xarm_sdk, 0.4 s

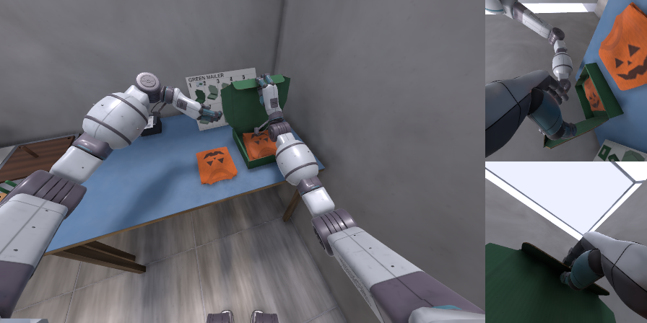R 955 -78 1109, 94 32 9, -8 -2 100, 3, tips 22 48 152, 31 71 156, 6 71 157. L 828 141 1037, 61 -62 -49, 72 69 2, 61, tips 22 -17 153, 30 -99 154, 6 -99 154. Base. Head 0 50. Camera 183 0 1456, 64 0 -77, 0 -100 0
right.set_servo_cartesian([954.9, -78.2, 1109.0, 85.0, 0.4, 108.9])
right.set_gripper_position(21)
right.move_thumb(21.6, 47.8, 152.1)
right.move_index(31.0, 71.1, 155.7)
right.move_middle(5.9, 71.2, 157.0)
left.set_servo_cartesian([827.9, 140.8, 1036.5, 177.2, 60.6, 131.5])
left.set_gripper_position(439)
left.move_thumb(21.6, -17.1, 153.0)
left.move_index(29.6, -98.8, 154.5)
left.move_middle(6.0, -98.9, 154.2)
base.move(0.0, 0.0, 0.0)
head.move(0.1, 50.1)

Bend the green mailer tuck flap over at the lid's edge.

right.set_servo_cartesian([951.3, -80.1, 1113.0, 87.0, 0.3, 108.9])
right.set_gripper_position(120)
right.move_thumb(21.5, 36.7, 153.0)
right.move_index(30.6, 78.4, 154.1)
right.move_middle(5.6, 78.3, 154.4)
left.set_servo_cartesian([828.5, 140.6, 1036.1, 177.2, 60.5, 131.5])
left.set_gripper_position(441)
left.move_thumb(21.7, -16.8, 153.0)
left.move_index(29.6, -99.0, 154.5)
base.move(0.0, 0.2, 0.0)
